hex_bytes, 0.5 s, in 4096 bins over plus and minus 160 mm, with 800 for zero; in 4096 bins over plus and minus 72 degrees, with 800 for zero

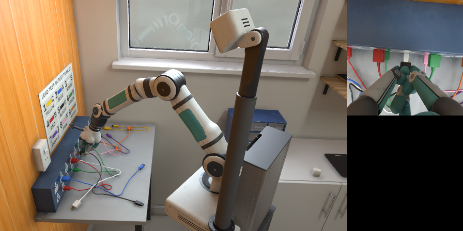R -406 843 1125, -43 90 -5, 67 36 65, 17, tips 0 24 109, -23 9 81, 13 12 146, 4 -8 128, -15 -8 145. Base. Camera 944, 3 48 88, 100 -5 0

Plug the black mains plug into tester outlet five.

85B79D8437ED7FA7FCE8B800800800800800800800800800800800800800800800800800800
